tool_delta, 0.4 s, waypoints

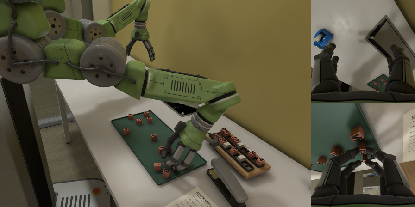R 72 467 497, -46 89 -3, 5 0 -100, 12, tips 18 -14 147, 18 13 147, -18 13 146, -18 -12 146. L -67 342 1149, 0 100 0, 95 0 -31, 126, tips 18 74 147, 18 -74 147, -18 -74 147, -18 74 147. Base. Camera 504, 3 48 88, 100 -6 0

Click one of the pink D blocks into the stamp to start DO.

R499501497500500500488t500506497i500490496m500491497r500509497
